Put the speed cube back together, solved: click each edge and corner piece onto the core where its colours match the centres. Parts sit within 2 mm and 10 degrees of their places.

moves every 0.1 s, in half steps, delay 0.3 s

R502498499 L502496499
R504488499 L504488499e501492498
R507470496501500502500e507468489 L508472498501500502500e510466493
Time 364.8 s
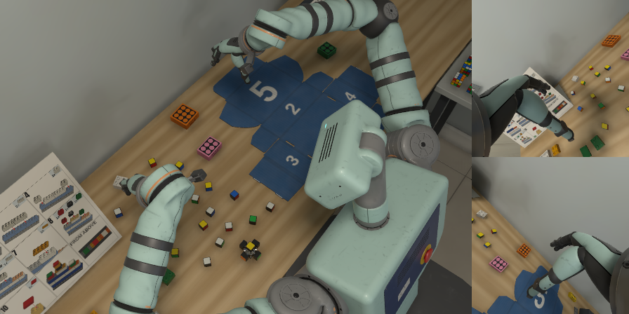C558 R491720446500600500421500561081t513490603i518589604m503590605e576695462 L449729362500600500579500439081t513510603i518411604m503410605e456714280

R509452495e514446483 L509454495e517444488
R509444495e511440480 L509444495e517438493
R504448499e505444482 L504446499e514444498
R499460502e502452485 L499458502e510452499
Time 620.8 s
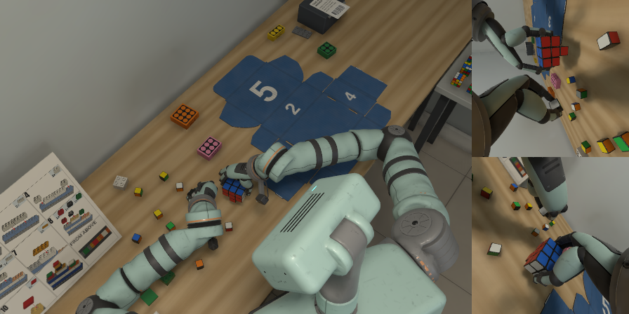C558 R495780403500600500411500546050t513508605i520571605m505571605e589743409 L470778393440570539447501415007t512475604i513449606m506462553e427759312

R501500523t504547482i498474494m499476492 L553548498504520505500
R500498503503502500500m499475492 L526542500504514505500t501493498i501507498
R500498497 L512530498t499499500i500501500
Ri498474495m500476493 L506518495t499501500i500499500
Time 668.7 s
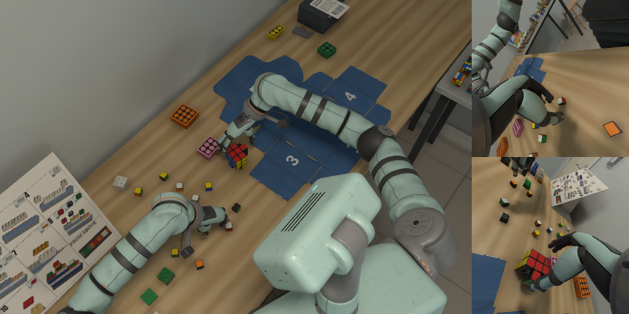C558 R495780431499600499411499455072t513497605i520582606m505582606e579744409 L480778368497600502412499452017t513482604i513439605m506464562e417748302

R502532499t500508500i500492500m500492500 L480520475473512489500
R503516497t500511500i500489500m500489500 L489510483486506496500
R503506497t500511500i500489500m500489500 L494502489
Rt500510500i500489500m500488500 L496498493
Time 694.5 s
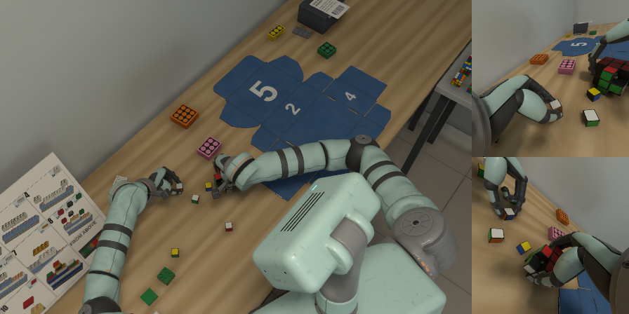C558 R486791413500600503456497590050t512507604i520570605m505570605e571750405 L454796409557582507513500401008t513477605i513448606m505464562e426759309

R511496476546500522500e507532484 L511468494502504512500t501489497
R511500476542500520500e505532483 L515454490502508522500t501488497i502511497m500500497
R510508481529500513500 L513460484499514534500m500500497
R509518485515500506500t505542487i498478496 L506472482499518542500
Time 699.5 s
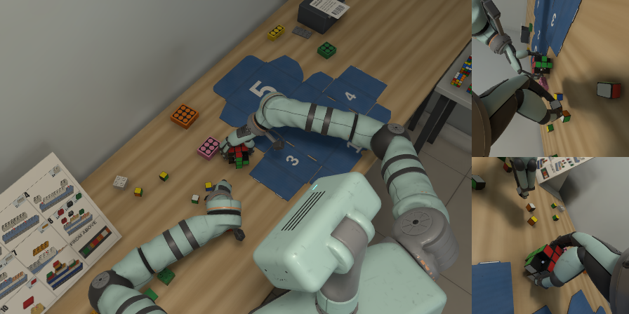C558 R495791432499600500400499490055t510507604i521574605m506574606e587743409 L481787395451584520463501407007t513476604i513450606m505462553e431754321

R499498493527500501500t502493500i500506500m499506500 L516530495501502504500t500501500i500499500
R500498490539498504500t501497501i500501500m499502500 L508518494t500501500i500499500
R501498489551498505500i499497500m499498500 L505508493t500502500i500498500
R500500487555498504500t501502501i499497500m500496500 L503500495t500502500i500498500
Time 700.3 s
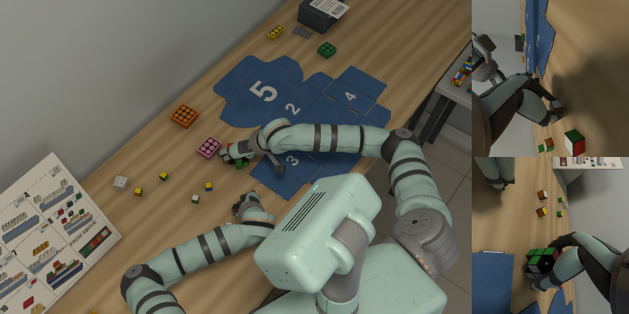C558 R495792431494590544401499488067t512499605i520579605m505579606e593746408 L496797393447582522461500408012t513479604i513447606m505462553e444762328

R499498496520500502500t500511500i500489500m500489500 L468462505506496467500t500499500m500500505
R499498498510500500500t500511500i500489500m500488500 L449474510505496455500m500500505
Rt500506500i500494500m500495500 L436482513501496448500m500501504
R500494497t501518499i499493500m500492498 L430486516497496446500e432472439
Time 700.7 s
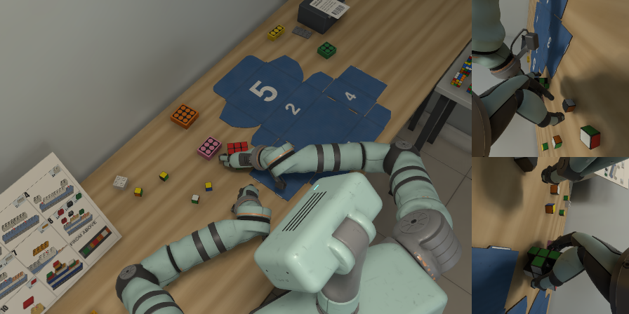C558 R495792431492573568401500488059t513503605i520574605m505575606e595754404 L495789394455587523463505407019t513483604i513439606m505463557e442761327

R500488497t503538492i499484498m499484495 L429490517490498446500e443466449
R500474497498500501500t505552481i498475495m499476491 L430492518480498450500e459464466
R500462497494502499500 L432494522472496453500
R499462493482506500500t504551479i498472493m499473490 L440496521470496457500
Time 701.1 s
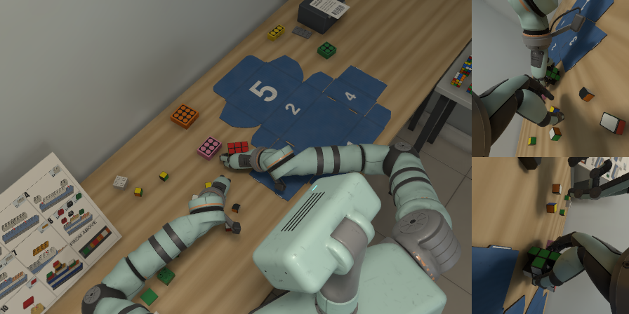C558 R495791431492571570401501488052t513506605i520570606m506570606e595755403 L482786397491597521470517406018t513482604i513439606m505464562e428756315

R496472485466510499500 L447498517470496463500
R493482482456514497500m499473491 L462498510478496476500
R493492482452516498500t504549481i498473494m499474492 L478498505488498489500
R493494482449518500500t503544485i498477495m500477493 L490496500
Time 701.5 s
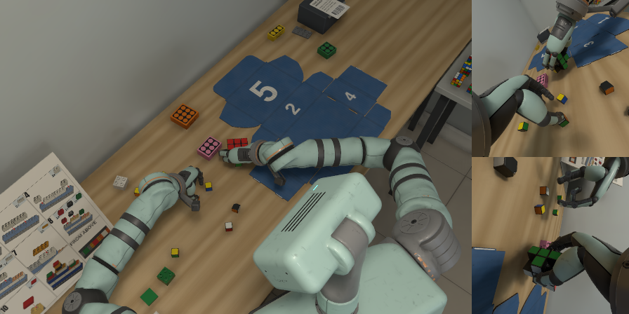C558 R495785429494578563400499491050t514508605i520570606m505570605e594751405 L468786401525597500477506403018t513482604i513439606m505464562e421748311

R495494481447518502500t502539488i499480496m500480494 L497496500
R495494481448516503500t501534491i499482497m500482495 L499498498500500500500
R495496481448516506500t501532493i499484498m499484496
R493496482449518508500t502530494i499485498m499485496
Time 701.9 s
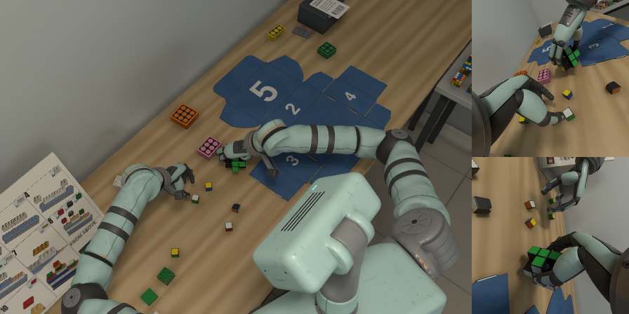C558 R493785425501595530400500504050t513508605i520570605m505570605e590747408 L463786402533594493478500402018t513482604i513439606m505464562e421746313

R496498483448518509500t503535492i499483498m499483496 L503496497
R498500481449516510500t503541488i498480496m500480494
R498500481450516512500t505548483i498476495m499476492
R498500481450518515500t505550480i498474494m499474491
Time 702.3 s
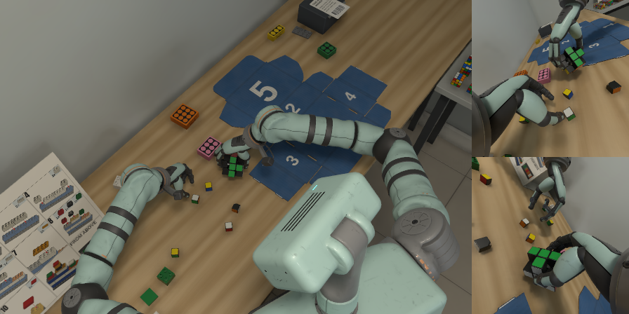C558 R492785419498599490401499517051t512507605i520570605m505570605e588746408 L463786402533594492478500402018t513482604i513439606m505464562e421746313

R498500481451518516500t505551480i498473494
R498502481456516515500
R498502481460512514500t505550480i498474494
R499500483474508509500t505546484i498476495m499477493
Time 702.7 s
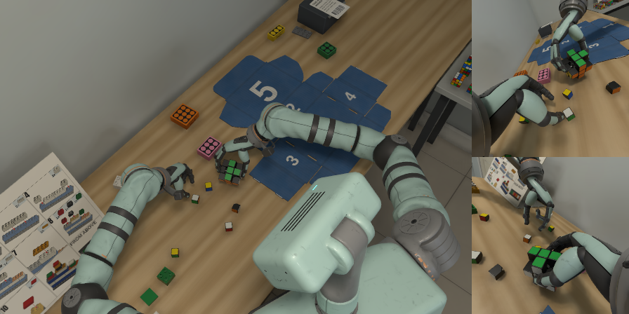C558 R490785415485587454405499531050t512507605i520570605m505570605e589751406 L463786402533594492478500402018t513482604i513439606m505464562e421746313

R499498486488504504500t504541488i498479496m500479494
R498498488496502501500t504537490i499481497m500481495
R498498491t503535492i499483498m500483496
Rt503533493i499484498
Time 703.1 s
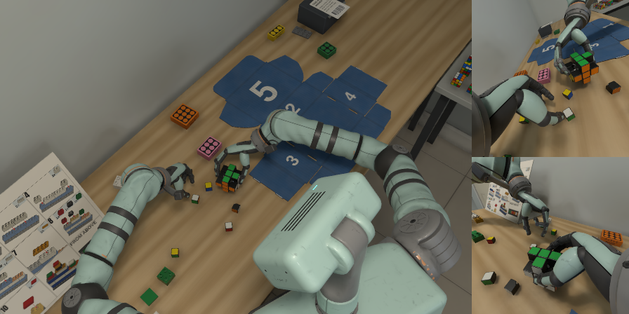C558 R489785410473572435408500538050t512507605i520570605m505570605e591757403 L463786402533594492478500402018t513482604i513439606m505464562e421746313

Rt503532493m499484496
Rt503536491i499482497m499482495
Rt504544486i498477496m499478494
Rt505550481i498474494m499475491
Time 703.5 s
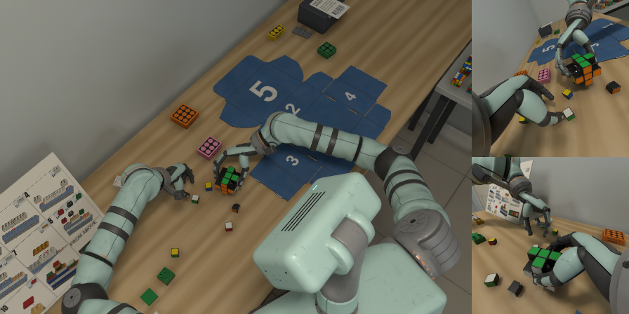C558 R489785409473571435408501539051t512507605i520570605m506570605e591757403 L463786402533594492478500402018t513482604i513439606m505464562e421746313

Rt506551480i498473494m499474491
R502502493500500503500 L505504496
R503510485497502503500 L509514492
R505518478497502503500t505549481i498474494m500475492 L511526488
R509522470498500501500t504545484i498476495m500477493 L513536487
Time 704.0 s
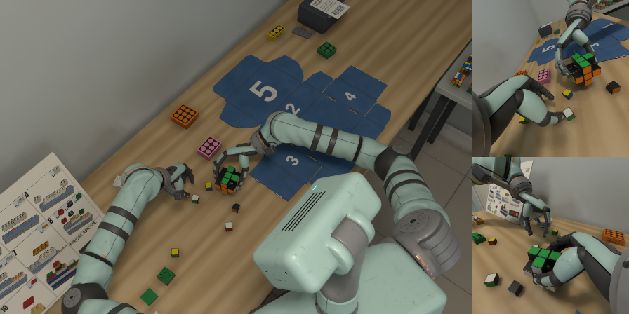C558 R489785409473571435408501539050t513507605i520570605m505570605e591757403 L463786402533594492478500402018t513482604i513439606m505464562e421746313

R512518467498500501500t503542487i498479496m500479494 L512534490t500496500i500506499
R513512471t503538490i498480497m499481495 L508526494
R508504478501500502500t503537490i499481497m499482495 L502516496t500496500i500505500
R505498483507500502500t502535491i499482497 L500506497t500496500i500504500
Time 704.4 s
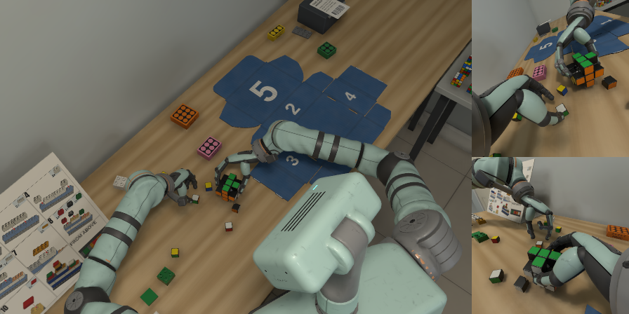C558 R490789405471569434408500539050t513507605i520570605m506570605e593761400 L465792401533594492478500402018t513482604i513439606m505464562e422750311

R506490485518500506500
R509484482530498512500t503538490i499480497m500481495e522512489 Lt500496500i500505500
R511482478541500516500t503543487i499478496m500478494 L503494497
R510480474549500519500t504546484i498476495m500477493 L503490497501500502500t500501500i500501500
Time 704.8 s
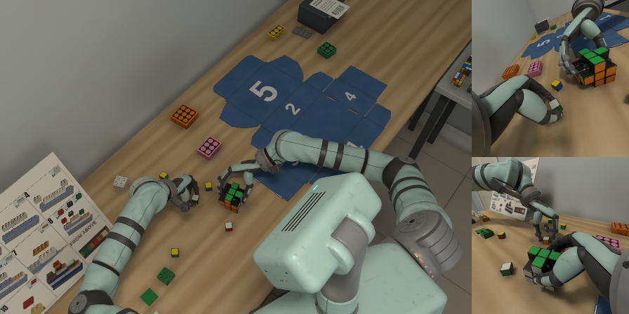C558 R492792400470570435408498540050t513507604i520570605m505570605e597763399 L466796400533594492478500402011t513478604i513445605m505464562e423752311

R510482471552500520500 L505478496504502507500t500496499i500504499m500500499
R512486470552502520500t504545485 L507460496506506513500t501492497i501508497m500500497
R512488470552504520500i499477495 L505456493509510524500t501489497i502509497
R510492468551504518500 L497468490511512535500m500500497
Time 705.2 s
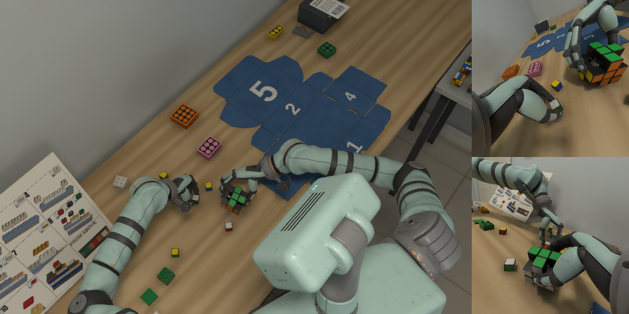C558 R493789397461582458410476535050t513507604i520570605m506570605e604765395 L466796400533594493478500402008t513476605i513447606m505464562e422752311

R509498472546504512500 L488480489514516543500t501489498i502510497m500500497
R506504479535502505500t503543486i498478496m499478494e502538449 L486486489517518546500i501510497
R504512486521502501500e501526463 L483490488517518546500m500500497
R505520493t503542487m499479494e504514479 L481492487519518546500
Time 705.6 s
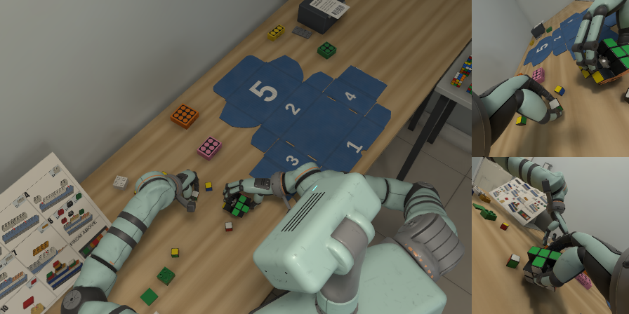C558 R495786391448585493416451523050t513507604i520570605m506570605e610775385 L466789399515599497472502404006t513475604i514448605m505464559e420747312

R506526498e504508489 L481494487519518546500
R504528502497502497500t505542486i498475496m499475493e502506493 L481494490521516545500t501490497m500500498
R503526503t505545482i497471494m498471491e500504497 L481494490525518544500
R501526504t506545481i497468494m498469491 L481494490527518543500
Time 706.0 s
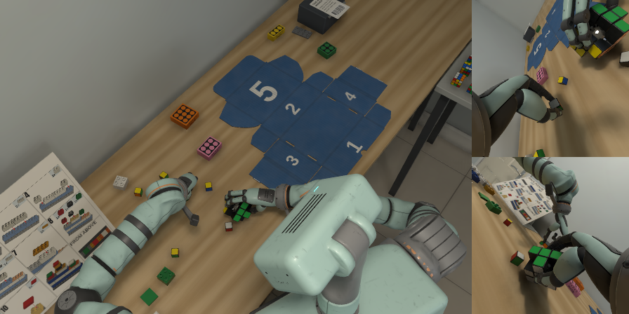C558 R496787388445583509418444515050t512509604i520572605m506572605e611781376 L461786397480597512458502409006t513474605i513448605m505464556e419744310

R498524504m498468491 L484496490522516536500m500499498
R498520504 L487496493518512529500
R498512504 L492496496512506518500
R494502505 L496498498504502507500
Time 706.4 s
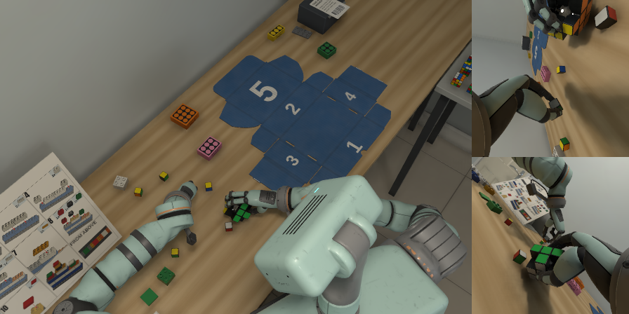C558 R497788388444583509419444516050t512514604i520576605m506576605e611781376 L456785395452581533445502416006t513474604i513448605m506464554e417746305

R492492509489500493500
R491480515476498489500 L500496500500500500500
R491466520466496487500i498470494m499471491
R492456525462498485500t504546482i498472495m500473492
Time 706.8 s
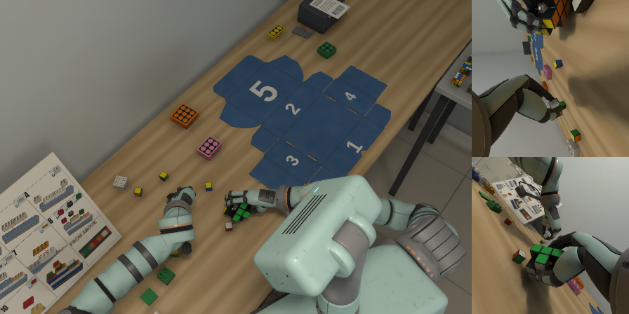C558 R497788389446583509418445516050t513513604i520575605m505575605e610781377 L454784394443570543440501420006t513474604i513448605m506463553e416748302

R496456529476502481500t503544483i499474495m500475492
R501462533504506473500t503542485i499475496m500476494
R504466533527506470500t503541486i499476496
R505470532540506470500t503540487i498477496m499477494
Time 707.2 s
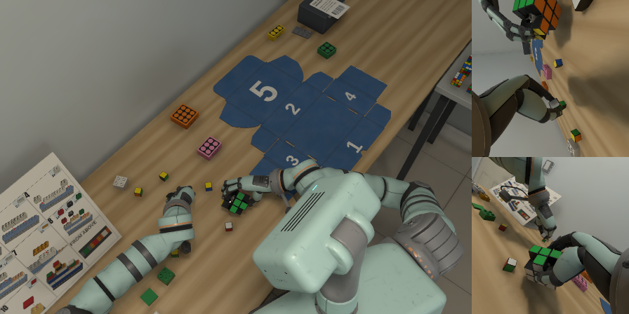C558 R495782393454588488413458526050t513510604i519573605m505573605e606772389 L453784394443570543440501420006t513474604i513448605m506463553e416748301

R507472533547506469500t503539487i498478496m499478494
R507474533547504469500t504538488i498479497
R507474533547502469500t504537489i498480497m498479495
R507474533548500471500
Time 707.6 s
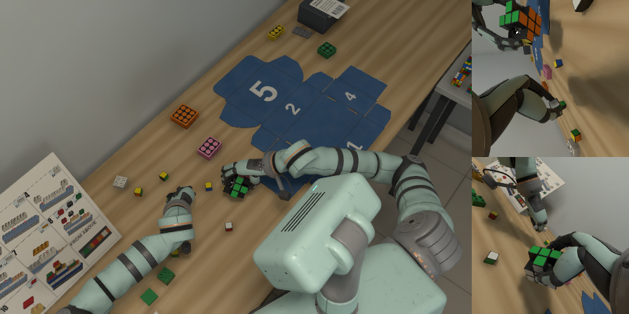C558 R496775401474596504407474525050t512510604i521572605m506572605e599761400 L453784394443570543440501420006t513474604i513448605m506463553e416748301

R507476533550496472500m499480495
R507478533548494474500t504539488
R507480528544496477500t505541486i498479497m499478494
R506484521535496482500t505543485i498478497m499477494
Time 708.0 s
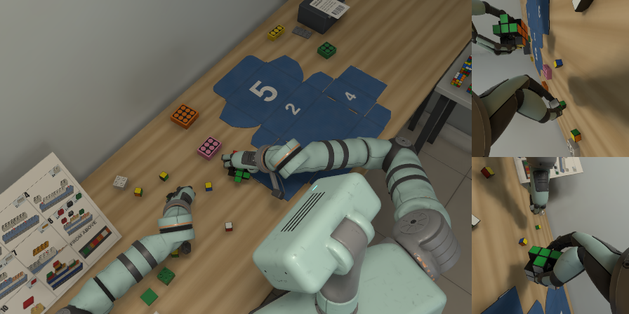C558 R498770410496592540403487520050t512509604i520572605m505572605e591751406 L453784394443570543440501420006t513474604i513448605m506463553e416748301

R504490512520498489500t505544484i498477496
R502494506509500495500
Rt505545483
hold
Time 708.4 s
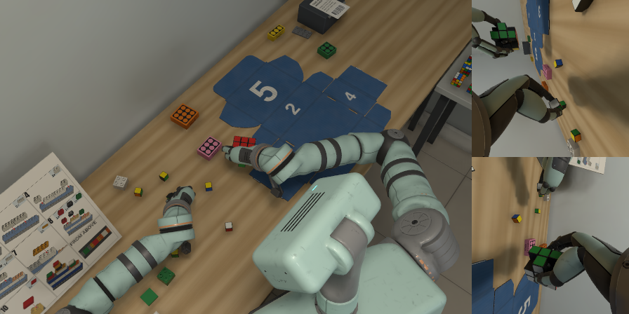C558 R499766418508573567401499514050t512509604i520572605m505572605e587747408 L453784394443570543440501420006t513474604i513448605m506463553e416748301

hold
Rt505544484
hold
R502498496
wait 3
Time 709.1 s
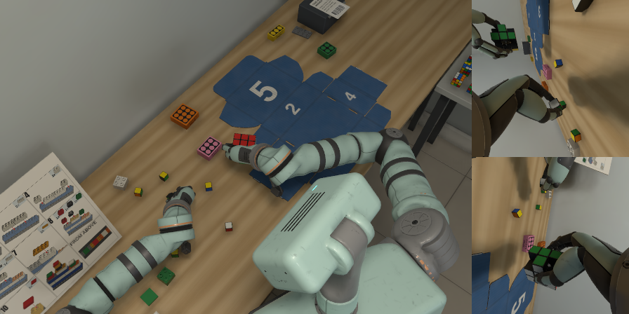C558 R499765419510571570401500514050t513510604i520572605m506572605e586746408 L453784394443570543440501420006t513474604i513448605m506463553e416748301

R489512480498510501500
R477530459498520501500
R464546439500520500500
R455560426498514501500
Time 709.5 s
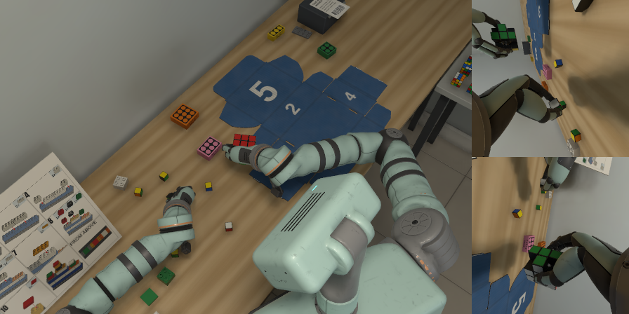C558 R499766418511571570401500515050t513510604i520572605m506572605e586747408 L453784394443570543440501420006t513474604i513448605m506463553e416748301

R454564419498498501500
R461562421498482501500t502535491i499482498m499482496 L503496497
R472556437498478501500t500512499i500494500m500494499
R480546457498482501500t500499500i500501500m500501500
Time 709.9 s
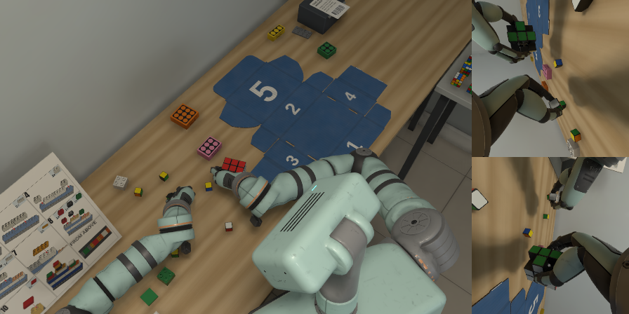C558 R491778404518572567404500526050t513510604i520572605m506572605e572758401 L453784394443570543440501420006t513474604i513448605m506463553e416748301

R489532478t500499500i500502500e496498498
R497520490t500499500i500502500m500502500
R500508497t500499500i500502500m500502500
R502500499497498500500t500495499i500505500m500506500
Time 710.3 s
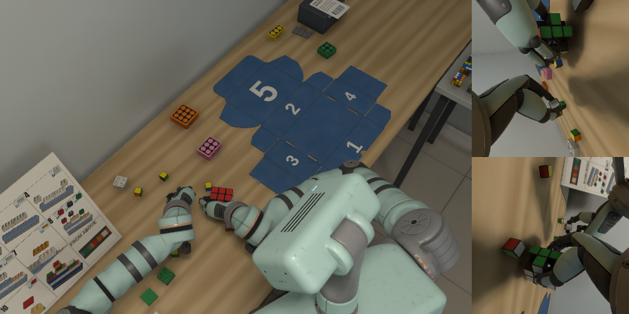C558 R484790392509572569401500514054t513507605i520573605m506573605e567764396 L454784394443570543440501420006t513474604i513448605m506463553e416748301

R503496500488498502500t500490499i500509500m500509500
R503494503477500503500t500493500i500506500m500506500
R502494506463500505500t500497500i500502500m500501500
R502494506451500506500t500501501i500497500m500498500
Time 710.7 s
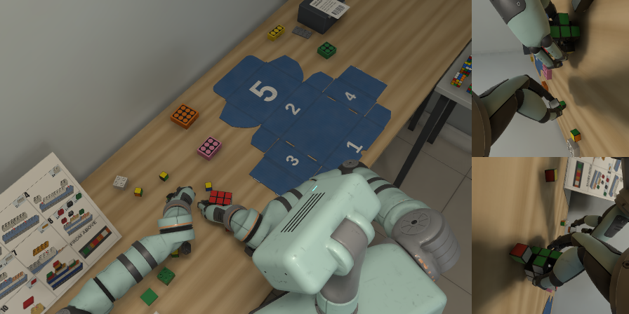C558 R484792392508574567401500513061t512504604i520577605m506577605e567763396 L453784394443570543440501420006t513474604i513448605m506463553e416747301

R504494507447500507500i500496500m500497500
R504494507447500507500t500502500
R504494507447500507500i500499500
R504494507445500509500
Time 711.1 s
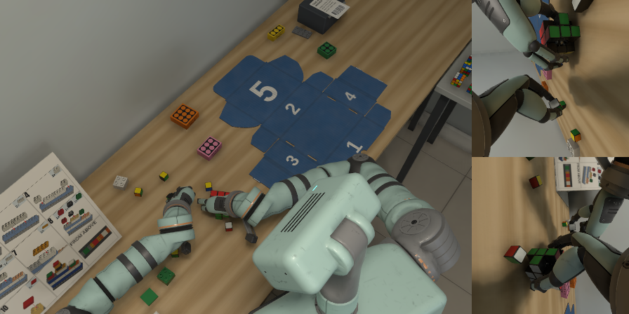C558 R484792392505591541401500513069t512499604i520580605m506580605e571761399 L453784394443570543440501420006t513474604i513448605m506463553e416747301

R504496507445502509500
R504498507447502507500
R502498509448500509500
R501498507448500509500
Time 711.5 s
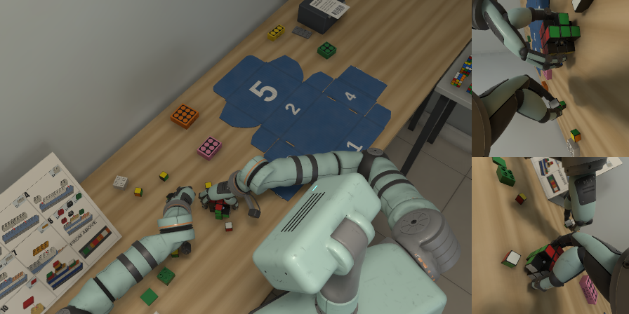C558 R484792393500600501401500513065t512501604i520578605m506579605e578759402 L454784394443570543440501420006t513474604i513448605m506463553e416747301

R502498506447500507500
R502500506447500507500t500504500i500497500m500497500
R504500505452500508500t500509500i500492500m500492500
R503500503461500506500t500513500i500488500m500488500
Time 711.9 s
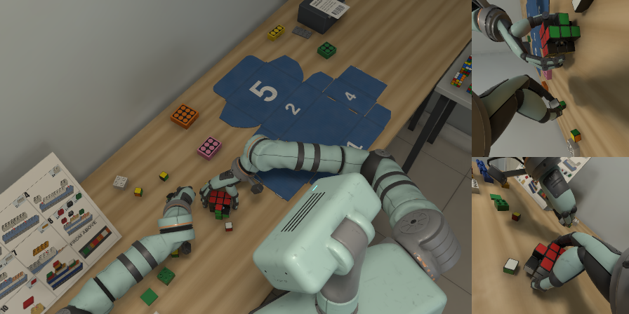C558 R484792393495592461401500513065t512501604i520578605m506579605e582760401 L454784394443570543440501420006t513474604i513448605m506463553e416747301

R501500502474500503500t500511500i500489500m500488500
R502498499486500501500t501509500i499497500m500498499
Rt502530495i498488499m499490497
Rt505548484i498479497m499481494
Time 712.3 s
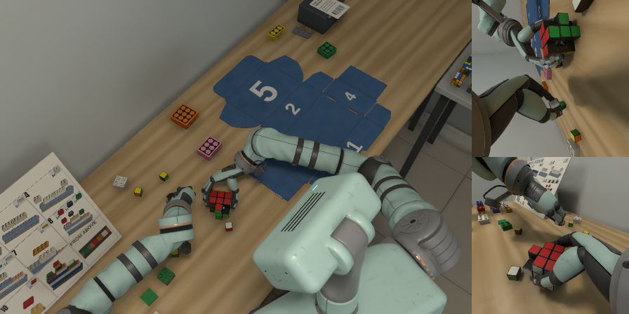C558 R484792394491573433401500513053t512506604i520572605m506572606e581763399 L454784394443570543440501420006t513474604i513448605m506463553e416747301

Rt505550480i498475495m499477493
Rt506551478i498472494m499474492
Ri498471493m499473492
hold
hold
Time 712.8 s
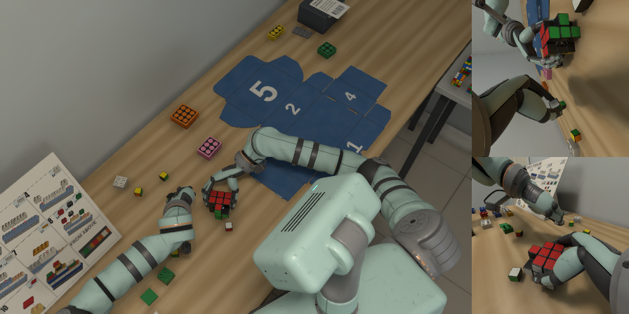C558 R484792394491571430401500513050t513509605i520572606m505572605e580764398 L454784394443570543440501420006t513474604i513448605m506463553e416747301

R502492499t505548480i498473494m500475492
R502484499t504544483i498475495m500477494
R503466503500504500500t504541486i499477496m500479495
R506448513500510500500t503539487i499478496m499480495 L506496498
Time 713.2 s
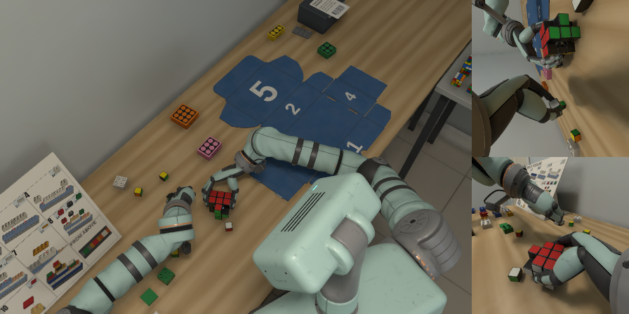C558 R484792394491571430401500513050t513509605i520572605m505572605e580764398 L454784394443570543440501420006t513474604i513448605m506463553e416747301

R512440537500524500500t503538489i499479497m499481496 L527498499
R520444559500540500500t503537489i498480497 L556500499
R523462572500548500500 L590502499
R522482575498550501500t504537489 L615506499
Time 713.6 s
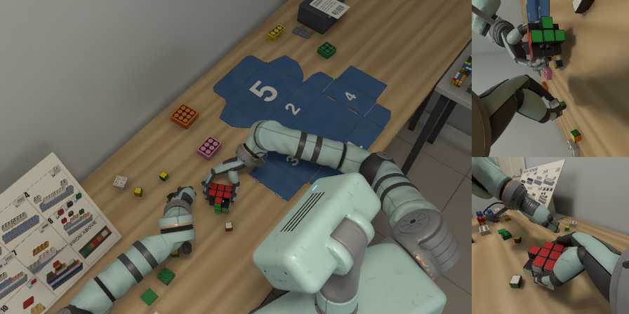C558 R484784396486571431402500519050t512509605i521571605m506572605e582761401 L455784394443570543440501420006t513474604i513448605m506463553e416748301

R518500563500542503500t505541487i498478496m499479495 L622512498
R513506544501530502500t505544484i498476496m499477494 L618518496e578550558
R506504521502516499500t505545483i498475495 L594526495503502503500
L569534496504504507500t500493498i501508498
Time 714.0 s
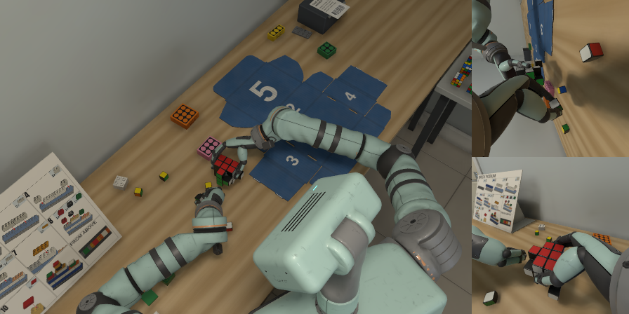C558 R488777413463570439415500552050t512509604i520571605m505572605e592756403 L475786394443570543440501420006t513474604i513448605m506463553e425756311

R500498497 L539536494t500498499i500503499
L515530493503502503500t500501500i500499500
L505520493t500501500
L503510495t500501500i500498500
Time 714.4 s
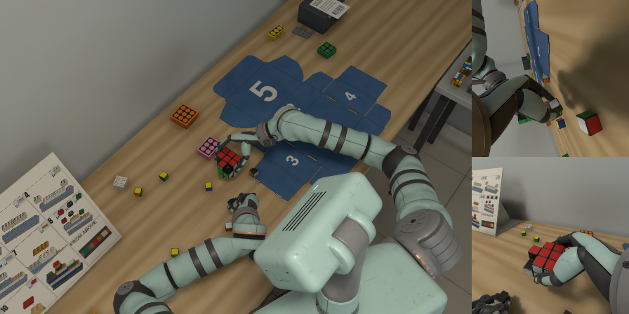C558 R489779417457571444421500561050t512509604i520571605m505572605e595757403 L494793394442568545439500421007t513474604i513448605m506463553e441767320

L503500495t500502500i500498500
Rt505544484 L503490495t500506500i500494500m500500502
L504472492i500494500m500501505
R502498496 L501454492499502496500e489486509
